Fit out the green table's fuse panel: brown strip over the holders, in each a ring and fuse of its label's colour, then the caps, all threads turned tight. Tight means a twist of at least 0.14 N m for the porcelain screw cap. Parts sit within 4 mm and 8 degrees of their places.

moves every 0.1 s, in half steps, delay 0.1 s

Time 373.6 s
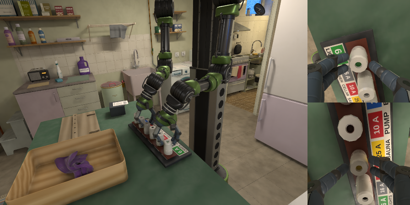C522 R483610441500600501587499549037t500472645i512526646m488528647e518551532 L508610397500600501402500478037t500528645i512473647m488473646e586553462

R499500501497394500500t500503501i500496500m500495500 L499502501497444500500t500497500i500504500m500504500
R500502500497424500500m500494500 L500502503497460500500t500496500i500505500
R500500500499466501500t500505500i500495500 L500502503500480500500i500505500m500505500
R500502503500526500500t500502500i500499500m500499500 L503500503500506500500t500496500i500501500m500504500
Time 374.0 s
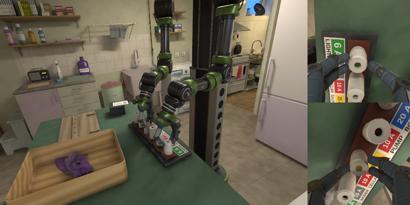C522 R483610441500600501549500587032t500474646i512524646m488524647e518552538 L508610397500600500413500451032t500525645i512475647m488476646e587553463

R502502504500574500500t500507498i500496499m500495498 L503500503500526500500i500503499m500502499
R502502504500604500500t500513496i500492498m500490497 L503500503500538500500t500493498i500506498m500505498
R500500503500616503500t500517493i500489496m500488496 L501500501500542500500t500490497i500509498m500507498
R500500503500622503500t500516494i500490497 L501500501500544500500i500508498
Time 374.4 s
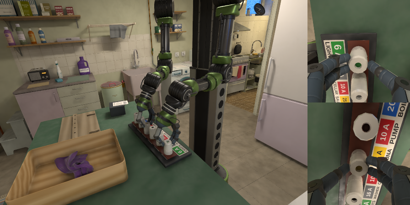C522 R483611441501600501578499562029t500476645i512521646m488522646e518551536 L508610397500600500407500463029t500524645i512477646m488478646e587553463

R502498504500624503500t500517494i500489497m500488497 L501500501500544500500t500489496i500509498m500508498
R501498501499624501500t500516495 L500500503501542501500t500487496i500511497m500509498
R500498500500616503500t500512496i500493498m500489497 L500500503501540501500t500492498i500507499m500505499
R501496499500584503500t500504499i500498499m500496499 L500498503501528501500t500498500i500502500m500502500
